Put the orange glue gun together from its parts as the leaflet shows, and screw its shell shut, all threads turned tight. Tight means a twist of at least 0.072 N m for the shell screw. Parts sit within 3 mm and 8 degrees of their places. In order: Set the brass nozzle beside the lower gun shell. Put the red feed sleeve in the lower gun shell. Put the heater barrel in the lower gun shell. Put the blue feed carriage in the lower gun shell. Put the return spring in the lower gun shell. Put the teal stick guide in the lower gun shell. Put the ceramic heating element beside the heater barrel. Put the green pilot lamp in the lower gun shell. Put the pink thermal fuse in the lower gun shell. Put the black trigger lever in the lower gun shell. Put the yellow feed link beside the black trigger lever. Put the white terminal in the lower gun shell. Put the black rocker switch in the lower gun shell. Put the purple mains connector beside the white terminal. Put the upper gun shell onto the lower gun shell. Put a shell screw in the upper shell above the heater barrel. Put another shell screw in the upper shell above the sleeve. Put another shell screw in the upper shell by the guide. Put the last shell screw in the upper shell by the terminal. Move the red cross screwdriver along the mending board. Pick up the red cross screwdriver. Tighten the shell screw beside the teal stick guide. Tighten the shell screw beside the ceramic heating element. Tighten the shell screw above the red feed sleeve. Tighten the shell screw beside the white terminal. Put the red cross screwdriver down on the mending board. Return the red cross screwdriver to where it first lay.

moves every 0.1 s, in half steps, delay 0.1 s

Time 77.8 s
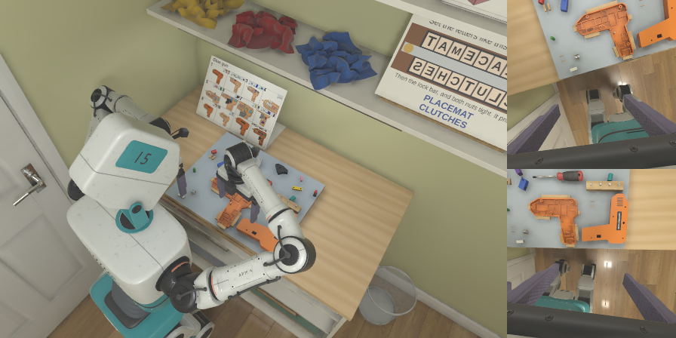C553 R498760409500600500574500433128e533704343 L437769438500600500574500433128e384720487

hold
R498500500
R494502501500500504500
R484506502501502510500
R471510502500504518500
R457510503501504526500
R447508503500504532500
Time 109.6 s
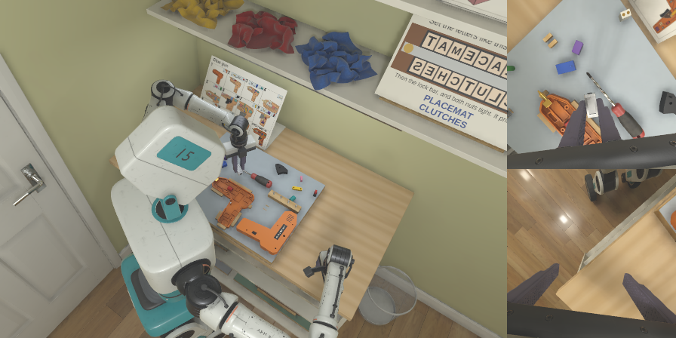C553 R572815362500600500490500600128e544749292 L492816487501600501583499556021e423731511

L429504443498432502500
L451510460498454502500
L474516479498476502500
L491518493500490502500
L498512498500498502500
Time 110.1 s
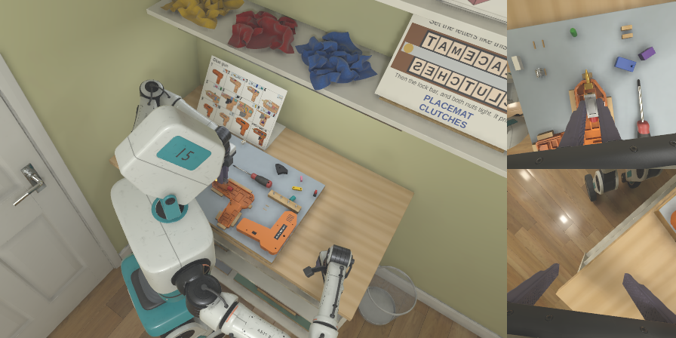C553 R572815362500600500490500600128e544749292 L480818478500600500556500583021e416732512

hold
hold
hold
L502510502
L504520502500502500500
L502520500
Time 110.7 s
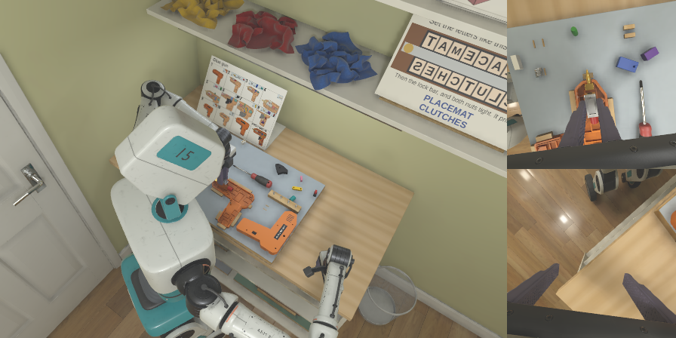C553 R572815362500600500490500600128e544749292 L481820478499600500557500582021e417733512

L500516500
L500512500500500498500
L500512500
L500510500
L500510500
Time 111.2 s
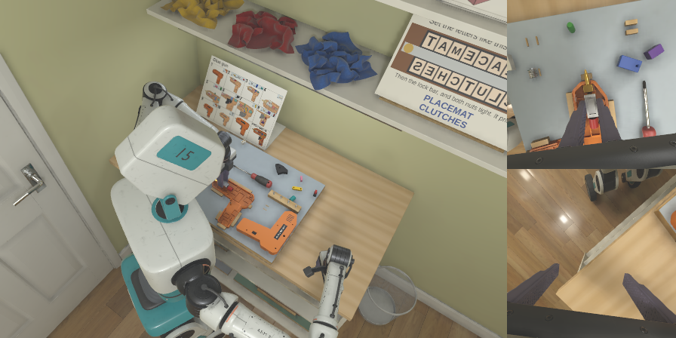C553 R572815362500600500490500600128e544749292 L481824478500600500557500582021e418735512

L500506500
hold
hold
L500502500500500500510
L500502500500500500506
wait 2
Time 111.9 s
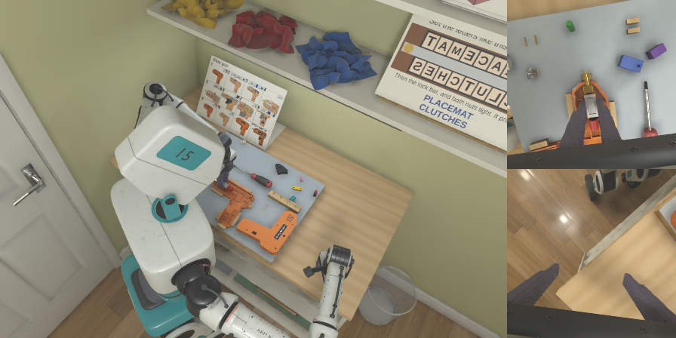C553 R572815362500600500490500600128e544749292 L481825478500600500557500582030e418735512

hold
hold
L500496500
L500484500
L500468504500496500500e492484497
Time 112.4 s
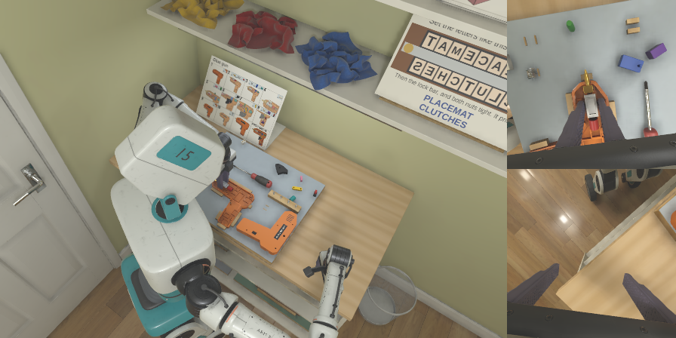C553 R572815362500600500490500600128e544749292 L481825478500600500557500582027e418734512

L499456510500488500500
L499462526500468500511
L498482550500440500500
L496496568500420502500
L495500576500410502500e468506500
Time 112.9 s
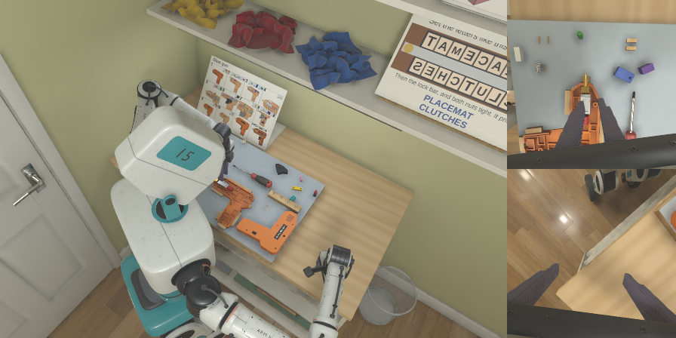C553 R572815362500600500490500600128e544749292 L480817486500600500527500596038e411733512

L493500576500408500500e470506498
L493500572502412500500e480502498
L495502556502430500500
L500500536502458500500
L500500518502480500500
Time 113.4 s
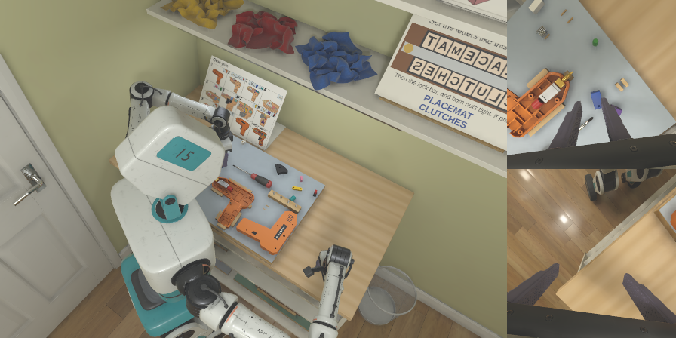C553 R572815362500600500490500600128e544749292 L479817503500600500454501589038e406734512

hold
hold
hold
L498508500500502500500
L496518500500504500500
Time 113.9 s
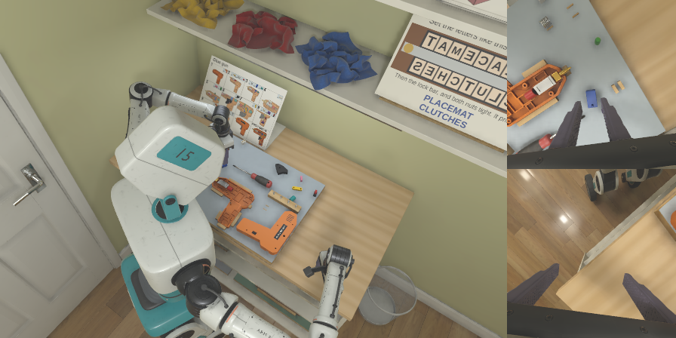C553 R572815362500600500490500600128e544749292 L479817505500600500450500586038e406735512

L496532500
L498542500
L502536500
L500524500
L500512500
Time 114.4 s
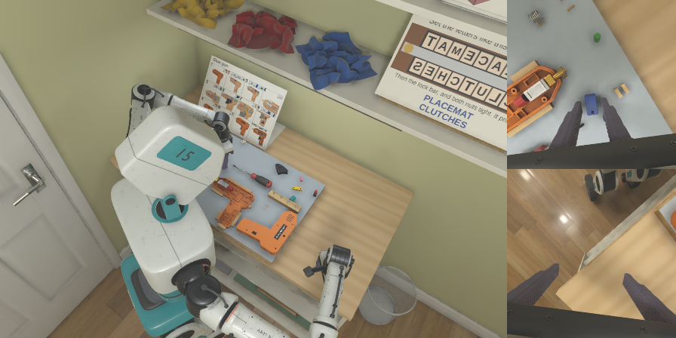C553 R572815362500600500490500600128e544749292 L479826505500600500451500587038e407737512

hold
hold
L500500500500500500479
hold
hold
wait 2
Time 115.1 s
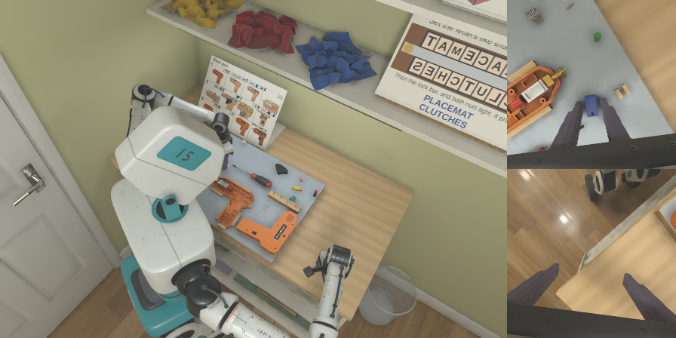C553 R572815362500600500490500600128e544749292 L479827505500600500451500587021e407737512

hold
hold
L500498500500500500496
hold
L500500500
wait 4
L500490500
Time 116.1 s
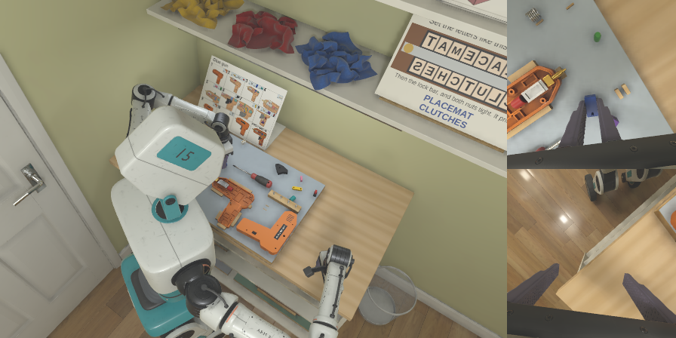C553 R572815362500600500490500600128e544749292 L479827505500600500451500587021e407737512

L500478500
L500460498500502500500
L502450496500506500500
L508462487500524500500
L511482475500544502500e516484500
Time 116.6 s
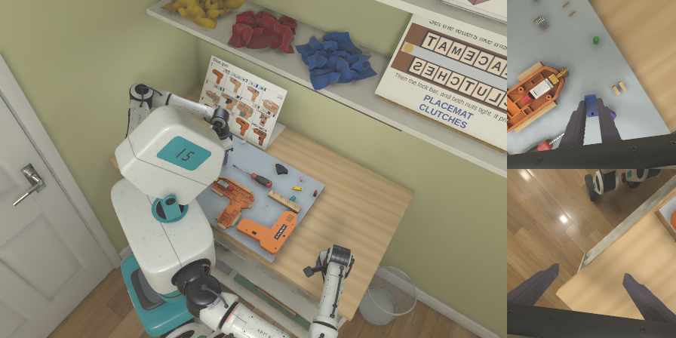C553 R572815362500600500490500600128e544749292 L479818504500600500454500589021e406735512

L517494464500566502500e526486501
L522498456498580500500e528490501
L522502452498586500500e530492502
L522502452498588500500e536494500
L524500453500590500500e536492500
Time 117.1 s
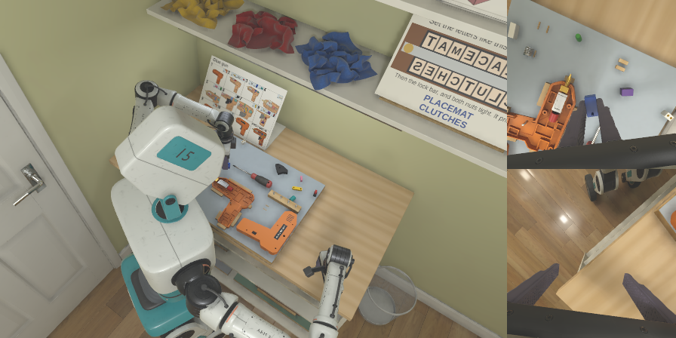C553 R572815362500600500490500600128e544749292 L484817493500600500521500598021e414732512

L524500453500590498500e536492499
L522500452498588500500e539492497
L522500452498588500500e541494495
L522500452498588500500e541494495
L522500452500588500500
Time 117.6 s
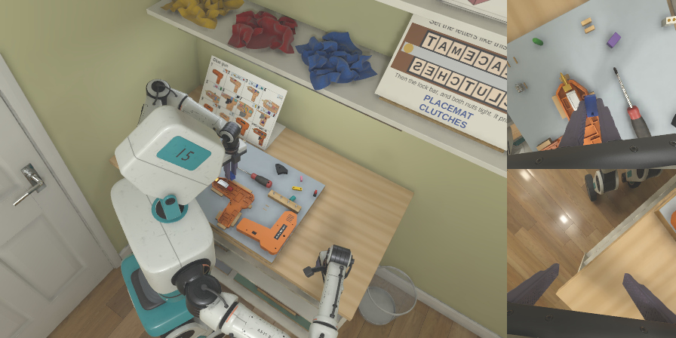C553 R572815362500600500490500600128e544749292 L490817480500600500587500549021e425730511

L524500453500588500500
L522500452498588500500
L522498452498588500500
L522500456500582500500e544496487
L518504466500564498500e534492488
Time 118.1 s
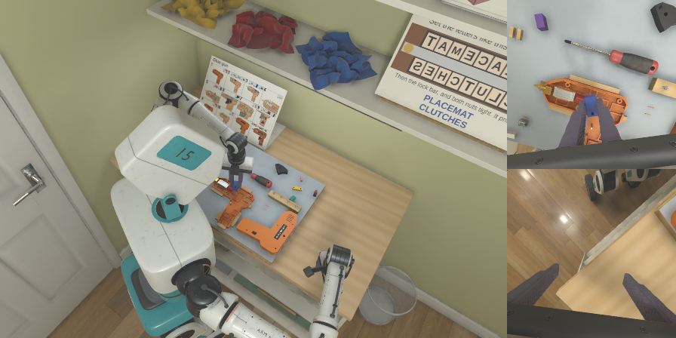C553 R572815362500600500490500600128e544749292 L496816467500600500595500469021e438730508

L511508475498546498500
L506514487498524500500
L502518496500508500500
L500512500
hold
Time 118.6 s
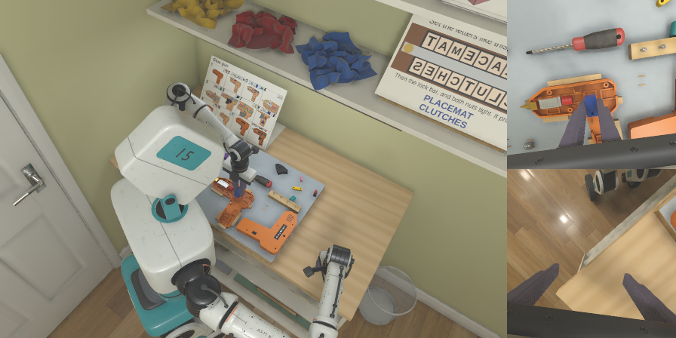C553 R572815362500600500490500600128e544749292 L498820463500600500582500443021e441731507

hold
hold
L500510502
L500518502
L500520500
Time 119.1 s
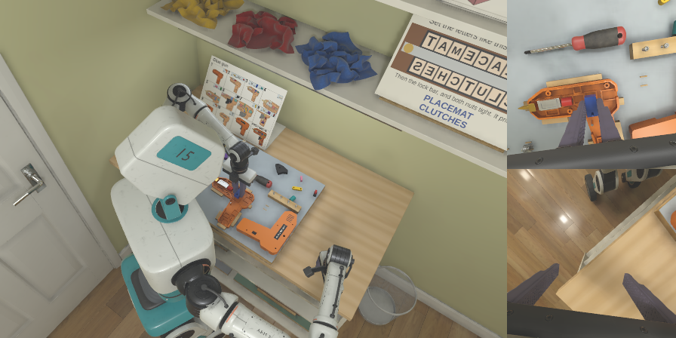C553 R572815362500600500490500600128e544749292 L498822463500600500582500443021e442732507

L500516500
L500514500
L500512500
L500510500
L500508500
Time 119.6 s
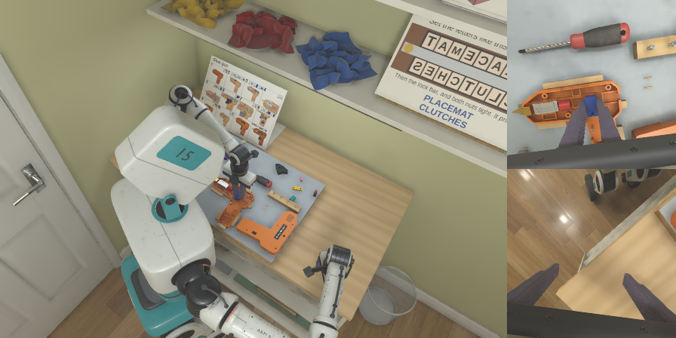C553 R572815362500600500490500600128e544749292 L498825463500600500582500443021e442733507

L500506500
hold
hold
L500502500500500502510
L500502500500500502506
L500502500500500500500
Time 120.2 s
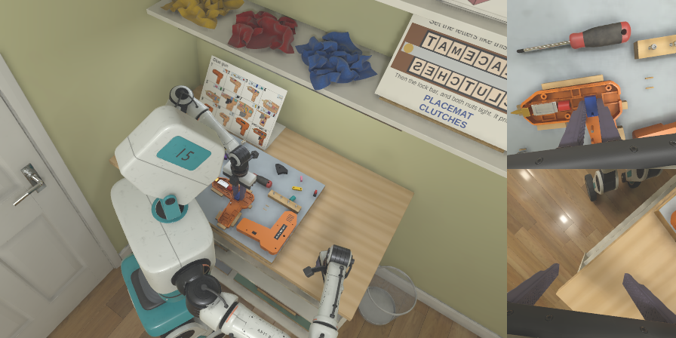C553 R572815362500600500490500600128e544749292 L498826463500600500582500443021e443734507

hold
hold
hold
L500494500
L500484500
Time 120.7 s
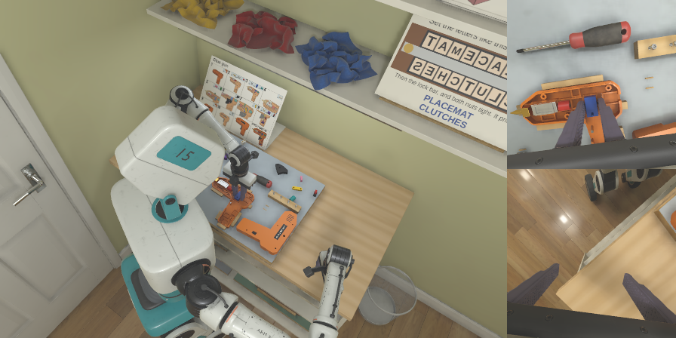C553 R572815362500600500490500600128e544749292 L498826463500600500582500443027e443734507

L500470498
L500456498500498500500
L501458490500484500500
L501476472500464500500
L504492454500442500506e532482484
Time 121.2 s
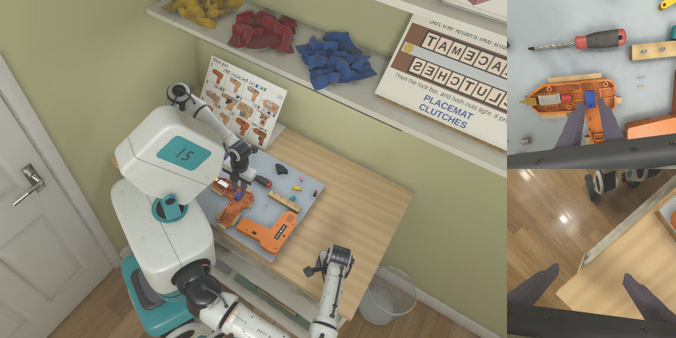C553 R572815362500600500490500600128e544749292 L498817460500600500589500455027e443730506

L503498440500424500500e545480475
L502500436500416500500
L504500438500418500500
L504500452498434500500
L502500470498460500500
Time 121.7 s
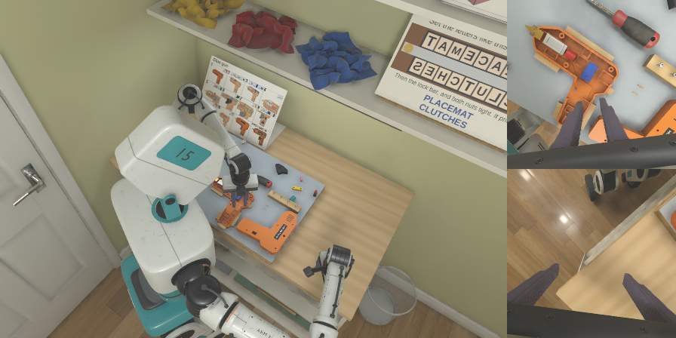C553 R572815362500600500490500600128e544749292 L499817444500600500597500522033e454726500

L500500486500480500500
hold
hold
hold
B500500503
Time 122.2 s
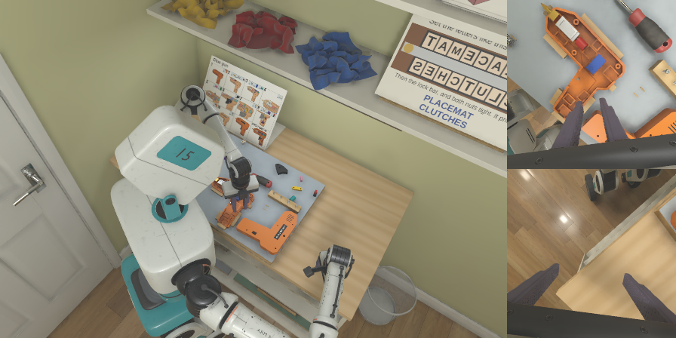C553 R572815362500600500490500600128e544749292 L499817443500600500595500531033e456726499

B500500512
B500500525
R500500504 B500500539
B500500550
L498500502 B500500560
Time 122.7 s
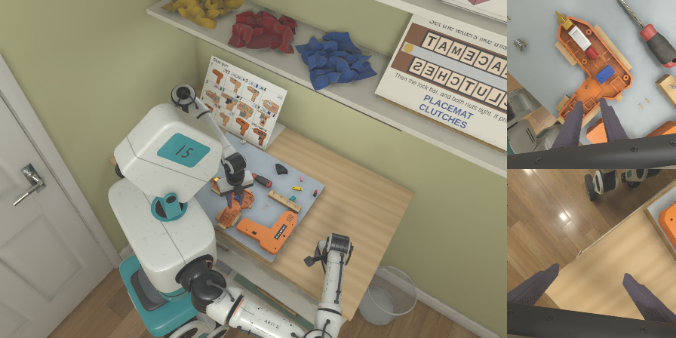C553 R573815377500600501479499598128e552749305 L492817449500600500591500541033e442726500

B500500567
B500500572
R500500502 B500500574
B500500574
B500500572
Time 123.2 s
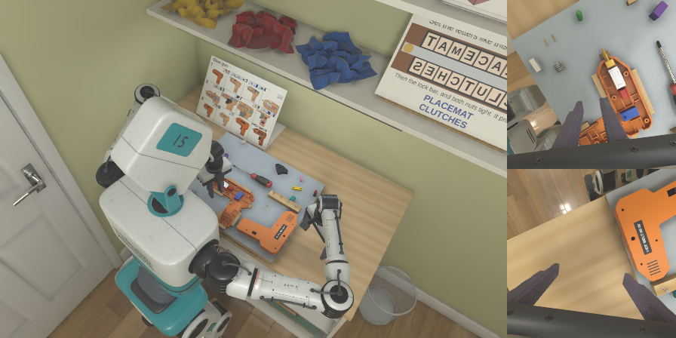C553 R568815415500600500454500589128e568749339 L470817462500600500577500564033e408726498

B500500567
B500500559
B500500550
R500500498 B500500539
B500500526
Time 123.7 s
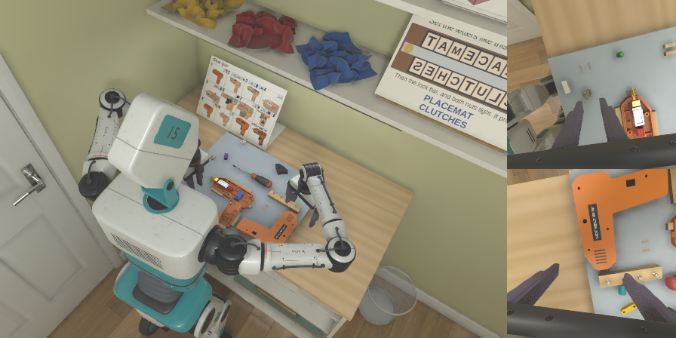C553 R557815441500600500436500577128e573749368 L451817467500600500562500579033e384726489

R502500498500500500500 L502500500 B500500512
R502500496
R502500498 L502500498
hold
hold
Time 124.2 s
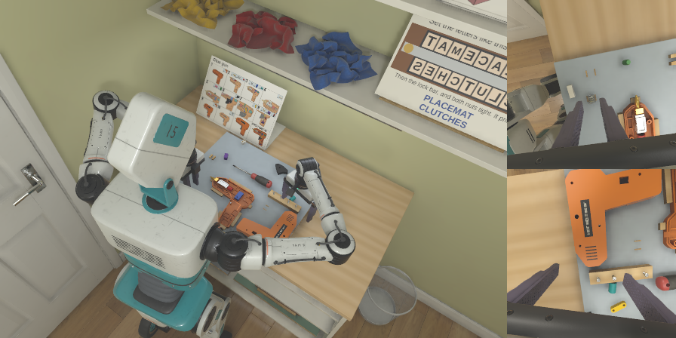C553 R556815443500600500435500576128e573749370 L450817467500600500560500580033e382726488

R500500500 L500508500500496500500
L500518500500492500500
L500534500
L502544500
L500538500
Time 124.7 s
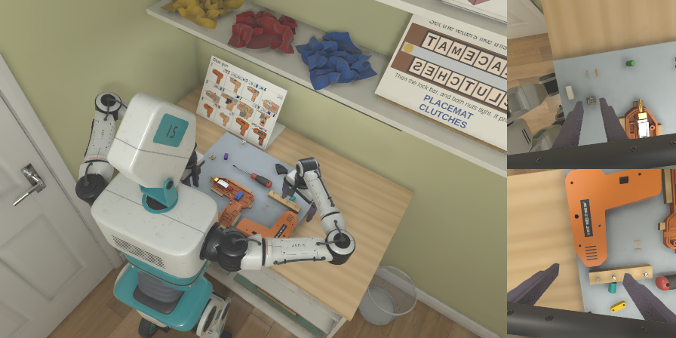C553 R556815443500600500435500576128e573749370 L450823467500600500557500582033e383730489

L500524500
L500512500
L500504500
hold
L500500500500500500479
hold
L500500500
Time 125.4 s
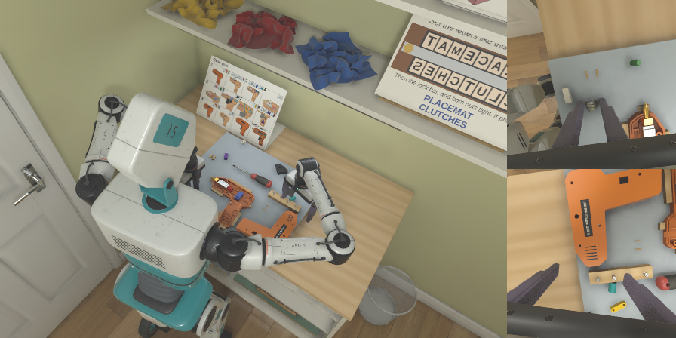C553 R556815443500600500435500576128e573749370 L450827467500600500557500582033e384731490

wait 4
L500500500500500500496
hold
hold
L500490500
L500478500
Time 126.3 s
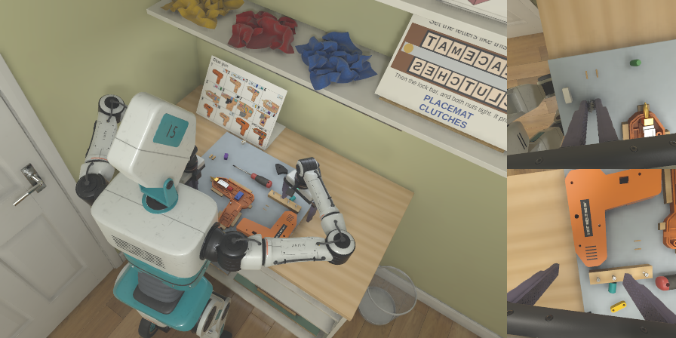C553 R556815443500600500435500576128e573749370 L450827467500600500557500582016e384731490

L504462500
L512452500
L532462500
L558480503e555488497
L586494505e579498496
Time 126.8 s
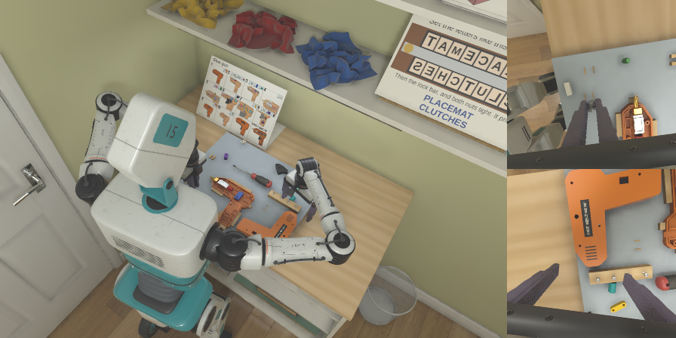C553 R556815443500600500435500576128e573749370 L455817467500600500557500582016e389727489

L604498503e594508492
L611500502e599512484
L612500504
L602500505
L588502503
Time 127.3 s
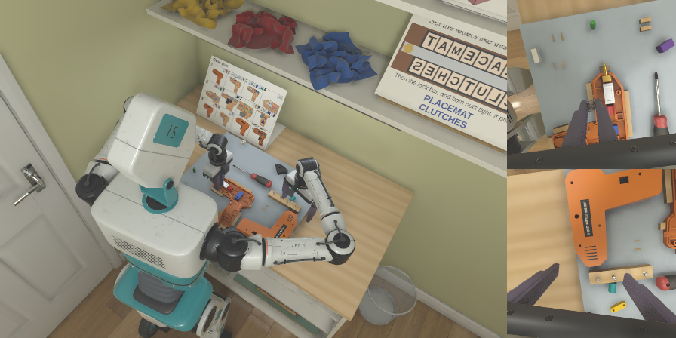C553 R556815443500600500435500576128e573749370 L483817468499600500557501582016e415730483

L558506503
L530510504
L512514503
L504516500
L500512500
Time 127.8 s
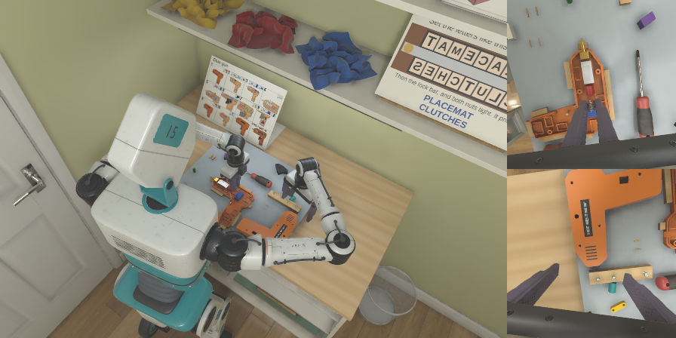C553 R556815443500600500435500576128e573749370 L494819469500600500557500582016e422734480

hold
hold
hold
L498510500
L498518500
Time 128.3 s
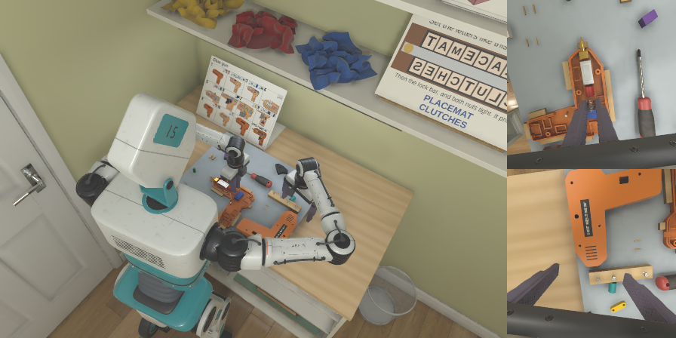C553 R556815443500600500435500576128e573749370 L494821468500600500557500582016e422734481

L500520502
L500516502
L500514500
L500512500
L500510500
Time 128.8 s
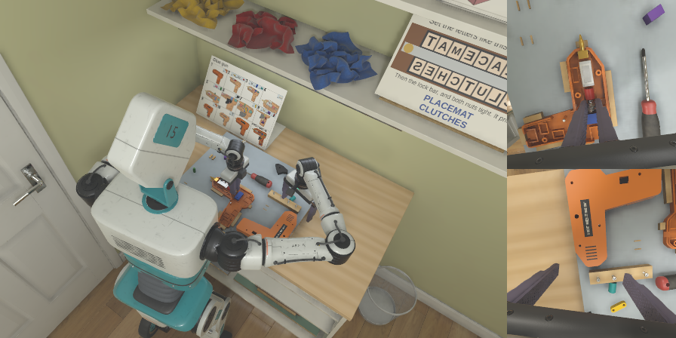C553 R556815443500600500435500576128e573749370 L494825469500600500557500582016e423737481

L500510500
L500506500
hold
hold
L500502500500500500510
L500502500500500500506
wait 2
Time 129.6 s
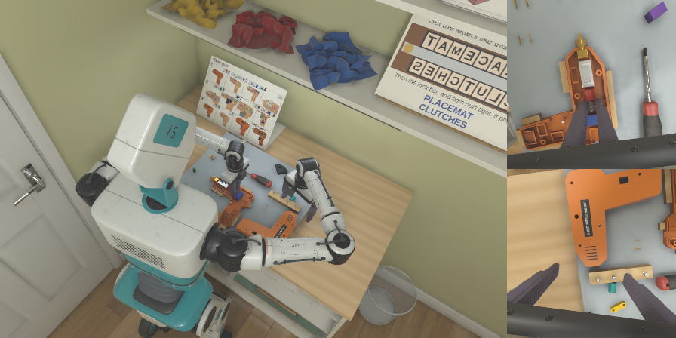C553 R556815443500600500435500576128e573749370 L494826469500600500557500582017e423737481

hold
hold
R500500504500500500460 L500496500
R499500510500498500460 L500488500
R497500526500496500460 L500470500
R496500550500492500500 L498452500
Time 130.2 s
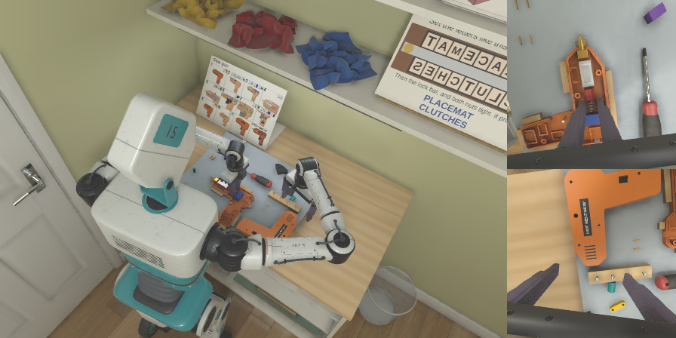C553 R556815445500600500434500575128e573749373 L494824469500600500557500582022e422736481

R494500566500488500460 L486450498500498500500
R493502570500486500460 L470464496
R493506556502490498460 L442480493498498500506
R496512534502494498476 L415492489498496500500e427472523
R498512516 L395498487500494500500e412474523
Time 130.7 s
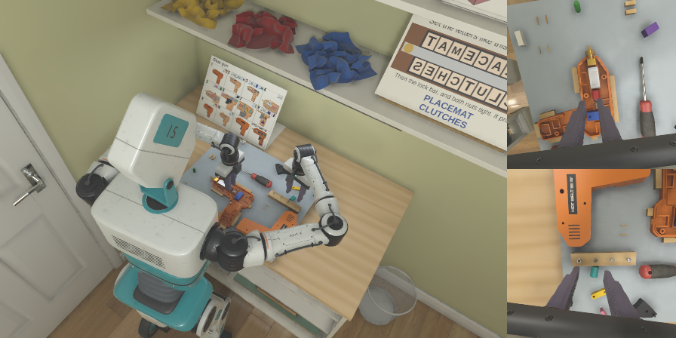C553 R554816460500600500427500569035e569750387 L485815468501600500556500583022e411728485

R499506506 L389502486500494502500e405482520
L387502486500494502500
L385500486500494502500
L391500486
L403502488498496502500
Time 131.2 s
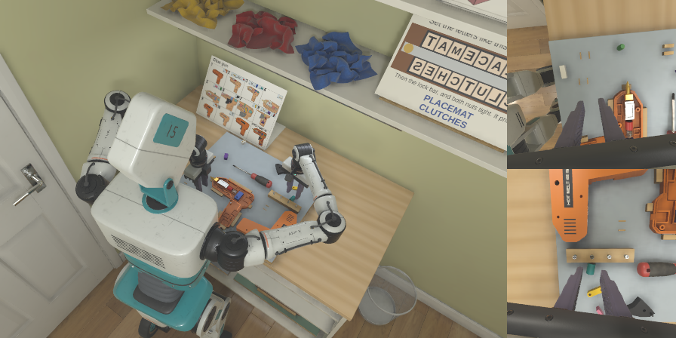C553 R554817462500600500427500568035e569751388 L454815464501600501551499586028e384725488

L429502491
L458500495500498502500
L480500498
hold
hold
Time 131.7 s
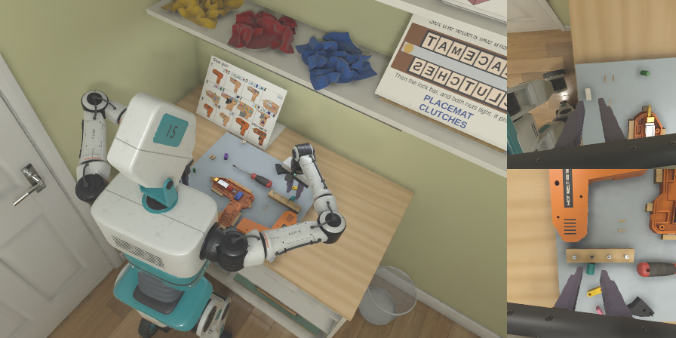C553 R554817462500600500427500568035e569751388 L441815462501600500550499587028e373725487

hold
R500508498
R500520496
R500536498
R500544500500502500500
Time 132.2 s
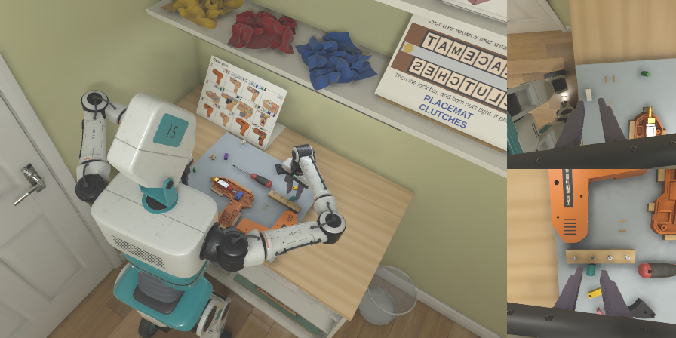C553 R554820461500600500427500568035e569752387 L441815462500600500550500587028e373725487

R500538500
R500528500500500500500
hold
R500504500
hold
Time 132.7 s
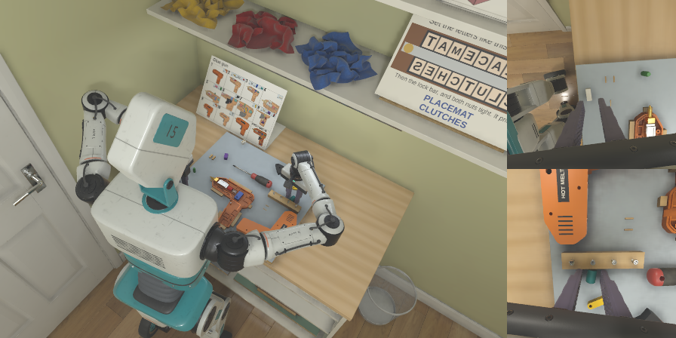C553 R554827461500600500427500569035e569755388 L441815462500600500550500587028e373725487

R500500500500500500479
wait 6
R500500500500500500495
hold
hold
R500492500
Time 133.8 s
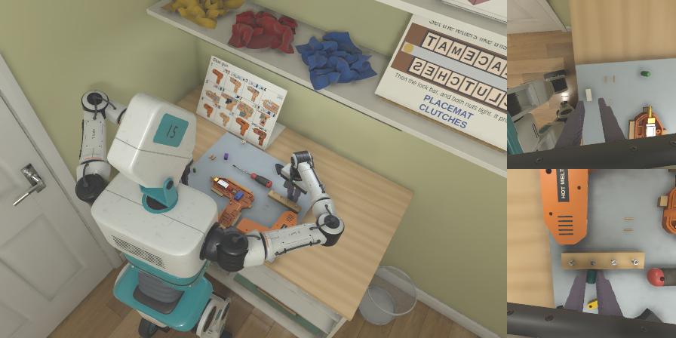C553 R554827461500600500427500569018e569755388 L441815462500600500550500587028e373725487

R500482500
R500464500
R500452500e502478502
R505460507e499478506
R510478513
